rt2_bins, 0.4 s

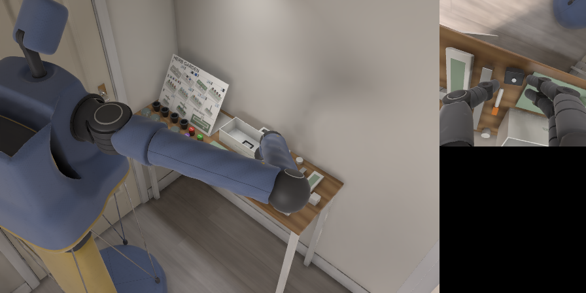R 506 -607 62, 18 0 -98, -4 100 0, 51, tips 0 -38 177, 15 36 179, -15 36 178. Base. Camera -536 -934 1441, 61 32 -72, 47 -88 0

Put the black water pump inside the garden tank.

0 129 127 108 128 128 128 191 128 134 128 128 126 127 128 121 128 128 128 128
